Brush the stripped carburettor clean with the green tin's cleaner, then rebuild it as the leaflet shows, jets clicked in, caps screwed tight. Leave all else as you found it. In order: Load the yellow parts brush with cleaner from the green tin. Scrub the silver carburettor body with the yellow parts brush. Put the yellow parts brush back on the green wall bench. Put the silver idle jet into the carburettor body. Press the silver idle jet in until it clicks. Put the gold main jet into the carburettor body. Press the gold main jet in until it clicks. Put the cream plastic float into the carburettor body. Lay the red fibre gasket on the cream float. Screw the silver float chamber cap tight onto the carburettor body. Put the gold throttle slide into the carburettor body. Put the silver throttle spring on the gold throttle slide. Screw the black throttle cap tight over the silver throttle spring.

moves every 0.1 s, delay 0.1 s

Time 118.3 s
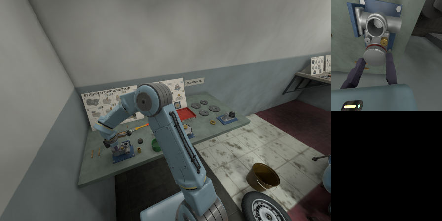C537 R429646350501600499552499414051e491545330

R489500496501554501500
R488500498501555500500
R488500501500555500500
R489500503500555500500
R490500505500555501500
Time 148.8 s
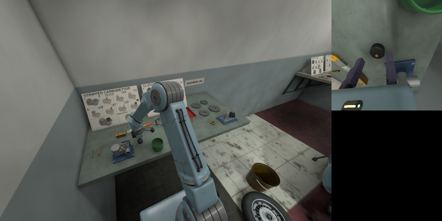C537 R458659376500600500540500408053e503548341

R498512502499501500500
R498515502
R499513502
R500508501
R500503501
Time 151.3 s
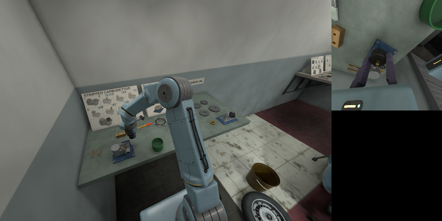C537 R450639370500600501598500481036e510542337

R489489489500457500500
R489496489500456499500e504505509
R489503490499460499500e501508511
R492511493499470500500e498509511
R495515495500483500500e496509509
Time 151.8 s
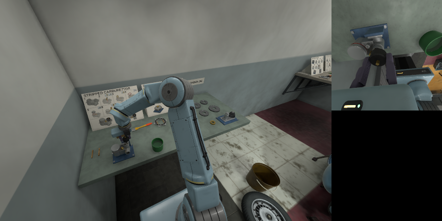C537 R444638365500600500585500552036e511545341

R498511497500492500500
R499504499
R500500500
hold
hold
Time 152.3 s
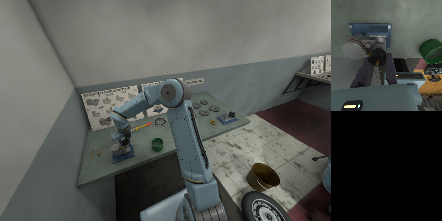C537 R444641364500600500581500558036e510546343

R499501499500501500500
R499503499
R499505499
R500505500
R500504500
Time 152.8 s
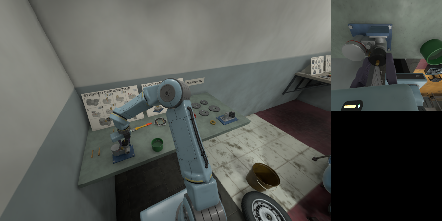C537 R443642364500600500582500558036e509547343

R501504500
R500506500
R500507501
R500504501
R500500500
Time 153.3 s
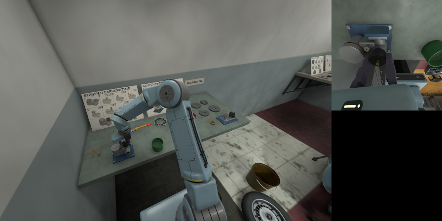C537 R443644364500600500582500558036e509548344

hold
hold
hold
hold
hold
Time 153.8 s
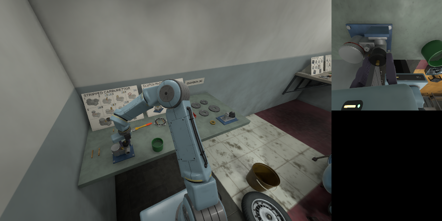C537 R444644363500600500582500558036e509548344

R501500499500512500500
R502500497500525500500
R502500495500538500500
R501500493500547500500
R500500492500551501500
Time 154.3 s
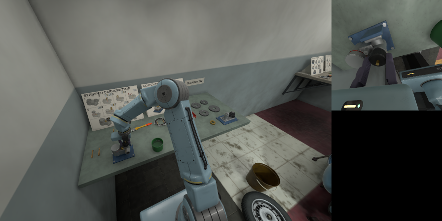C537 R444645362500600500598500518036e507546341

R499500492500553501500
R497500492500553501500
R496500493500553501500
R495500494500553501500
R493500494500555501500
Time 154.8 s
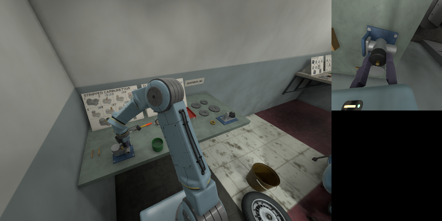C537 R443645358500600500568499426036e501542332

R492500496500556501500
R492500497500555501500
R492500499500555501500
R492500500500555500500
R492500502500556500500
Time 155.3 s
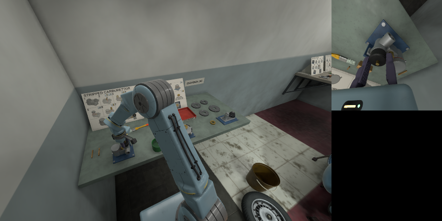C537 R438645357500600500469500405036e493540324

R493499503500555501500
R494499504500555501500
R496499505499555501500
R497499505499555501500
R498500506499556501500
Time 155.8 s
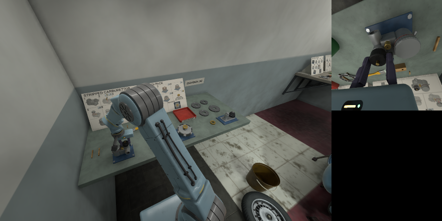C537 R436645360500600501402500479036e485542319

R500500506499556501500
R501500505499555501500
R503500504499555502500
R504500503500556502500
R505500502500556501500
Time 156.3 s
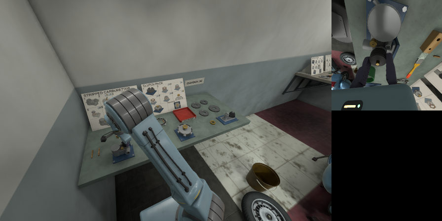C537 R437645365501600500442500581036e477544312

R506500501500555501500
R506500499500555501500
R507500498500556501500
R506500496500555501500
R506500494500556501500
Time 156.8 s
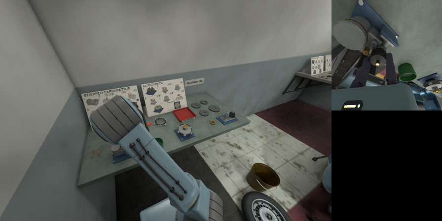C537 R442645365500600500542500591036e471546305

R505501493500555501500
R504501492499554500500
R502501493499538500500
R500501496500516501500
hold
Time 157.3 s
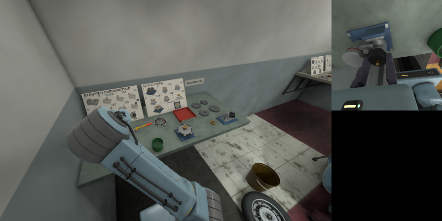C537 R444645363500600501593500536036e465549297

hold
R499500499499499500512
hold
hold
hold
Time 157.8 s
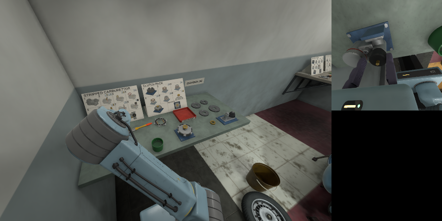C537 R444645363501600500593499536048e465549297

hold
R501500500500495501500
R502499502500485500500
R499499506500466500500
R494500508500451500500
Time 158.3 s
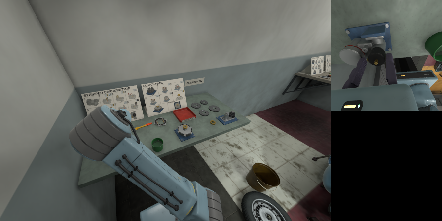C537 R445644364500600500586500551048e466548298

R492500508500446500500
R490500505500444500500
R489499503500444500500
R489499501501444500500
R489500499501444500500
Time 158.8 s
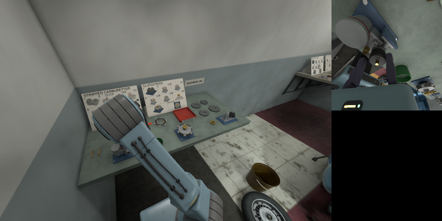C537 R440644367500600500499500600048e473545308

R490500496500445499500
R491500494500445499500
R492500492500444500500
R494500491500445500500
R496500490500445499500
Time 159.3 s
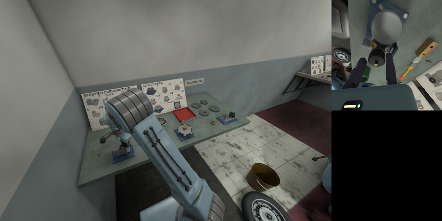C537 R435644363500600500412500547048e478544314

R499500489501445499500
R501500489501445500500
R503500490500445500500
R505501491500446499500
R507500492500445499500
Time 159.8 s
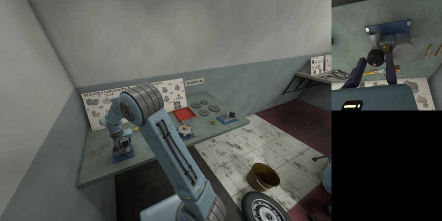C537 R435645357500600500421500438048e487541320

R509500493500444500500
R511500496500444500500
R511500498500445499500
R511500500500445499500
R511500502500445500500
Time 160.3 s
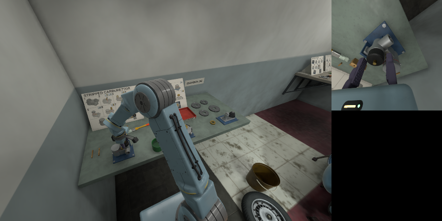C537 R440644355500600500506500400048e494540324

R510500504500446500500
R509500506500447499500
R508501508500447499500
R506500510500447500500
R504500510500447500500
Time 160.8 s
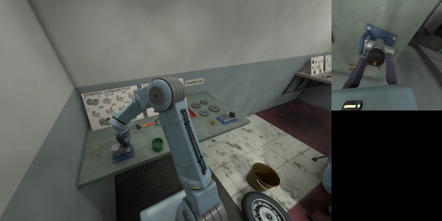C537 R445645358501600500588499453048e502541332

R502500511500446500500
R499500511500447499500
R497501510500449499500
R496501506500462500500
R496501502500478500500
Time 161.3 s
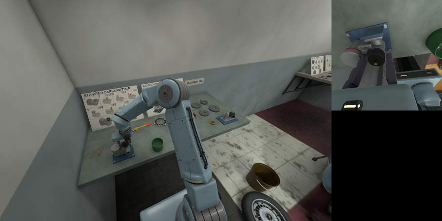C537 R445645363500600500588500547048e508546341

R496500500500492500500
R497500499500498500460
R499500499500500500460
R499500499500500500460
R499500499500500500490
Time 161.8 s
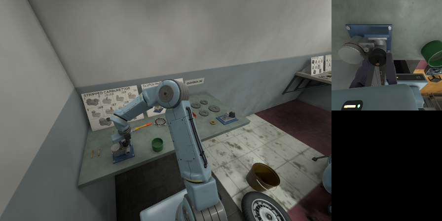C537 R443645364500600500582500558036e508547343

R500500499500501500490
R500500498500509500490
R501500497500520500500
R502500495500533501500
R501500492500545501500
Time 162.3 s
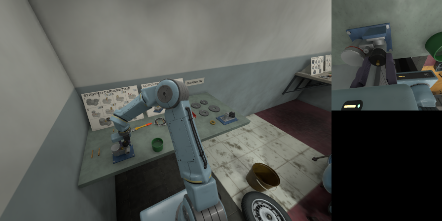C537 R444645363500600500592500539036e507547342

R500500491500551501500
R498500491500553501500
R497500491500553501500
R495500492500552502500
R494500493500553502500
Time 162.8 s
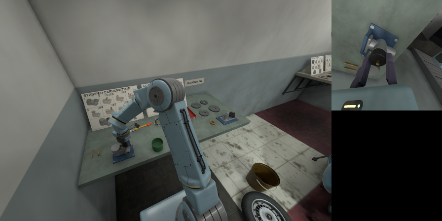C537 R443645358501600500578499438036e501542332

R493500494500554502500
R492500496500555502500
R491500497501556501500
R491500499501556501500
R491499500500556501500
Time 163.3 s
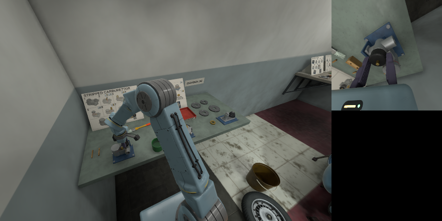C537 R439645357500600500487500401036e493541325

R492499502500556501500
R492499504500556500500
R494499505500556500500
R495499506500556501500
R497499506500555501500
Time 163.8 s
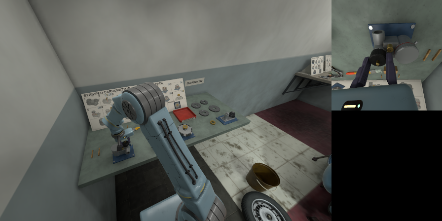C537 R436645359500600500412500453036e486542320

R498499506500556501500
R500499507499556501500
R502499506499556501500
R503499505500555501500
R505500504500556501500
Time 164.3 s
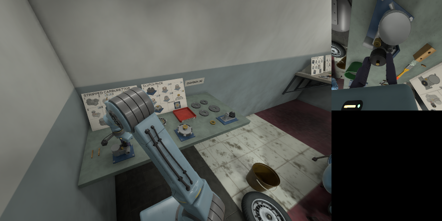C537 R436645363501600500415501553036e479544315

R506500503500557501500
R507500501500557502500
R507500499500556502500
R508500497500556501500
R507500496500555500500
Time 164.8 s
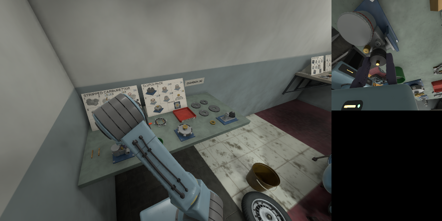C537 R441645366500600500516500599036e472546307

R506500494500555500500
R506500492500555501500
R505500491499556501500
R502500491499545500500
R500500494499524500500
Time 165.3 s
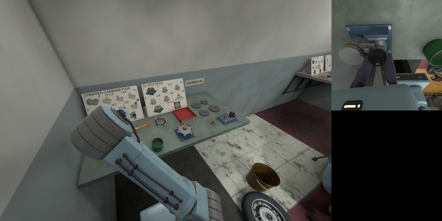C537 R444645363500600501588499547036e466548299

hold
hold
R500500500500500500500
hold
hold
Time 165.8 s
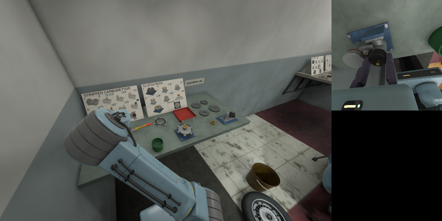C537 R444645363500600501594499535036e464549297

hold
R500500499500500500512
hold
hold
hold
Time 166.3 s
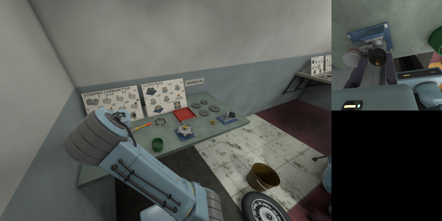C537 R444645363500600501594499535048e464549296

hold
R500500500500497500500
R501499501499492500500
R500499504499476500500
R497499507500458500500
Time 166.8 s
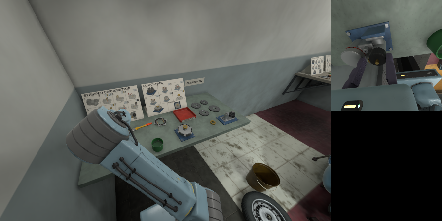C537 R444645364501600500586500551048e466548299

R493499508500447500500
R492499507500445500500
R490500505500444500500
R489500502500445500500
R488500500500443500500
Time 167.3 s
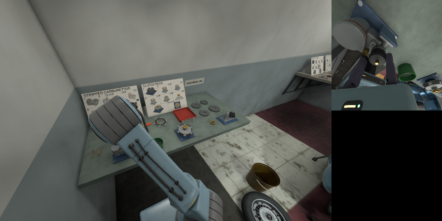C537 R440645366500600500510500599048e472546307

R490500498500444500500
R491499495501445500500
R491499493501444500500
R493500491500444500500
R495501491500445499500
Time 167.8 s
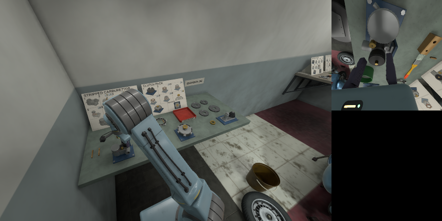C537 R435645363500600500412500547048e479544315

R498500490500446499500
R500499489500445500500
R502500489500444500500
R504501490501445499500
R506500491501445499500
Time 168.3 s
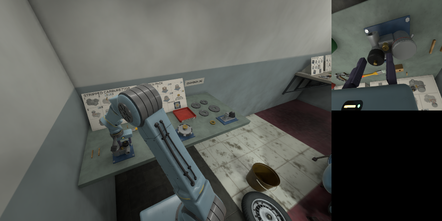C537 R435645358500600500411500455048e484542318

R508499492500445500500
R510500494500444500500
R511501497500443499500
R511500499500445499500
R511500501500445499500
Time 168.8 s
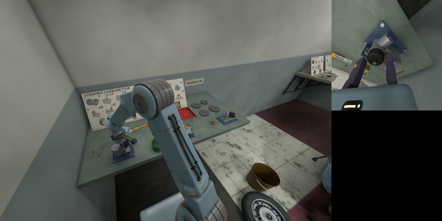C537 R440645355500600500506500400048e495540325

R511500504500445500500
R510501505500446500500
R508501507500447500500
R506500509500448499500
R505499511500446499500
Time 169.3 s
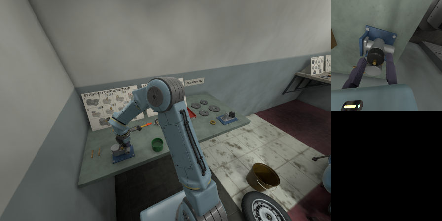C537 R445645358500600500584500445048e502541331

R503500510500447500500
R500501510500448500500
R498500510500449499500
R497500509500454499500
R496501504500470500500
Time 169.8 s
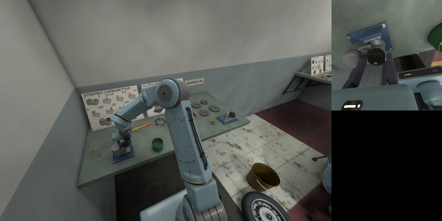C537 R445645363500600500588500547048e508546342

R495501500500486500500
hold
R498500499500499500460
R499500499500500500460
R499500499500501500460
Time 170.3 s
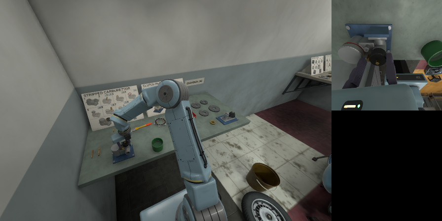C537 R444645363500600500581500558039e508547343

R499500499500501500461
hold
hold
R499500499500504500500
R500500498500514500500
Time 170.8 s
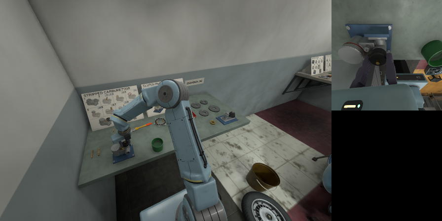C537 R443645363500600500583500556036e508547343

R501500496500526501500
R501500494500540501500
R501500492500549501500
R499500492500551501500
R498500492500551501500
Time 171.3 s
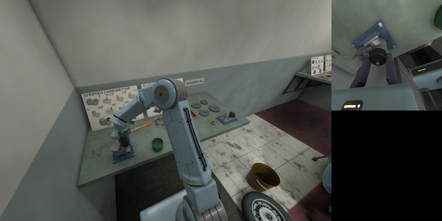C537 R444645361501600500600499495036e505544338

R496500492500554501500
R495500493500554502500
R494500494500554502500
R492499495500555501500
R492499496500554501500
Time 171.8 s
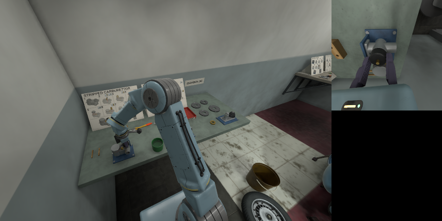C537 R442645357500600500547499412036e499541330

R492499498500553501500
R492499500500555501500
R492499501500554500500
R493499502500554500500
R494499503500554501500
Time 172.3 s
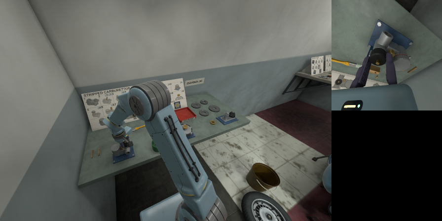C537 R438645357500600500449500414036e490541323

R495499505500555501500
R496499505499554500500
R497499506499554500500
R499499506499554501500
R501499506499554501500
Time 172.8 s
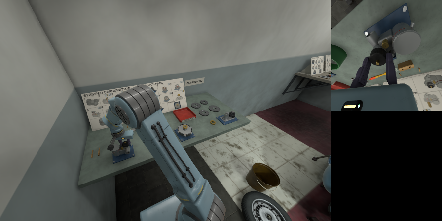C537 R435645361500600501400500500036e483542317

R502499505499555501500
R504499505499556501500
R505499503500554501500
R506500502500554501500
R506500500499554501500
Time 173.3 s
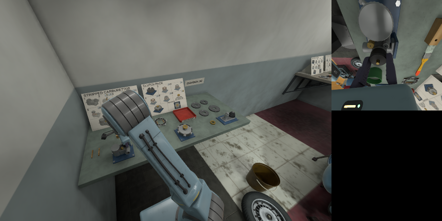C537 R438645365500600500458500591036e475545311

R507500499499554501500
R507500497499553501500
R505500496499541500500
R503500496499529500500
R502500496499524500500
